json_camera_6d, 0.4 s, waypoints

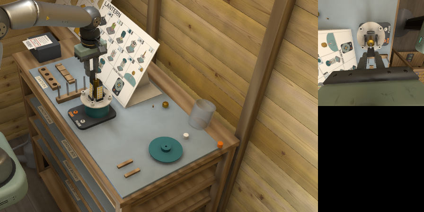R -252 -131 1482, -8 75 66, -77 37 -52, 23. Camera 1100, 8 -75 -66
{"arm": {"position": [-0.252, -0.131, 1.482], "rotation": [0.630, 0.550, -0.549, -0.773, 0.370, -0.516], "gripper": 0.023}}

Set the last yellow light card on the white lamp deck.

{"arm": {"position": [-0.250, -0.116, 1.490], "rotation": [0.580, 0.573, -0.580, -0.811, 0.335, -0.480], "gripper": 0.017}}
